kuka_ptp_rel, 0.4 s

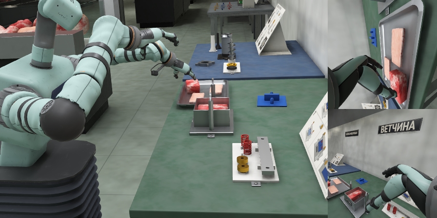R joints 92 71 -30 127 -122 66 -116, 476 -45 332, 11 73 -67, 90 21 38, 81, tips 13 -10 103, 18 89 104, 3 90 105. L joints -1 86 24 115 69 -84 23, 494 556 91, 8 70 -71, -98 19 9, 47, tips 13 1 104, 12 -79 105, 5 -37 62. Torso joints 132. Base. Camera 664 -1268 558, -14 94 -31, 99 13 -6

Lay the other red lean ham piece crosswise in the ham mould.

R: PTP_REL {A1 -0.28, A2 -0.03, A3 -0.05, A4 0.07, A5 -0.12, A6 -0.16, A7 0.05}
L: PTP_REL {A1 11.39, A2 1.26, A3 -12.30, A4 -12.07, A5 -3.85, A6 -0.95, A7 9.56}
L: GRIP(46.8)
SET_torso({t1 1.0})
